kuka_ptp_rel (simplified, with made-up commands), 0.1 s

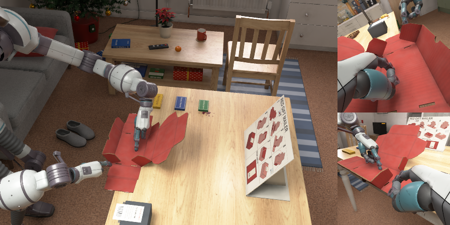R joints 22 35 -1 120 67 -66 5, 558 -200 810, -11 52 -85, 93 36 10, 0, tips 44 96 117, 41 136 150, 7 50 80. L joints 68 34 -48 87 83 -70 -43, 713 83 777, -10 -8 -99, -22 97 -6, 0, tips 44 -95 117, 40 -136 150, 7 -50 80. Torso joints 450. Base. Camera 1028 -1320 2161, -9 76 -64, 99 13 2

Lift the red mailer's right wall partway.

R: PTP_REL {A1 -1.89, A2 0.20, A3 1.16, A4 -0.38, A5 2.48, A6 2.70, A7 -6.54}
